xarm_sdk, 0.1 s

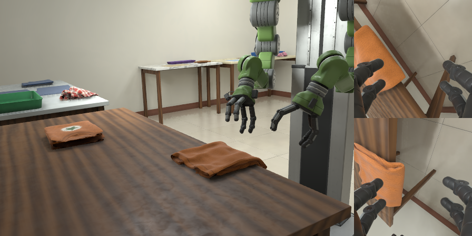R 480 -33 839, 57 24 -79, -81 -3 -59, 90, tips 18 -53 147, 18 53 147, -18 53 147, -18 -53 146. L 484 169 838, 43 -30 -85, -50 71 -51, 89, tips 19 53 146, 18 -52 147, -18 -53 147, -18 53 147. Base. Camera 1412 690 1156, -64 -73 -24, -75 66 -5
right.set_servo_cartesian([479.6, -33.0, 839.0, -143.2, 10.1, -80.6])
right.set_gripper_position(606)
right.move_thumb(18.4, -52.6, 146.5)
right.move_index(18.4, 53.2, 146.8)
right.move_middle(-18.4, 53.1, 146.6)
right.move_ring(-18.4, -53.1, 146.3)
left.set_servo_cartesian([484.3, 169.2, 837.5, -149.2, 8.9, -139.6])
left.set_gripper_position(600)
left.move_thumb(18.6, 52.6, 146.3)
left.move_index(18.4, -52.5, 146.7)
left.move_middle(-18.4, -53.1, 147.0)
left.move_ring(-18.4, 53.0, 146.9)
base.move(0.0, 0.0, 0.0)

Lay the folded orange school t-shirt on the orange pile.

right.set_servo_cartesian([486.6, -25.7, 827.0, -136.2, 9.9, -80.9])
right.set_gripper_position(603)
right.move_index(18.4, 53.3, 146.5)
right.move_middle(-18.4, 52.6, 146.3)
right.move_ring(-18.4, -53.3, 146.3)
left.set_servo_cartesian([497.3, 166.6, 828.0, -142.9, 8.8, -133.4])
left.set_gripper_position(604)
left.move_thumb(18.7, 52.6, 146.3)
left.move_index(18.4, -53.1, 146.7)
left.move_middle(-18.4, -53.4, 147.0)
left.move_ring(-18.4, 53.0, 146.4)
base.move(0.2, 0.0, 0.0)
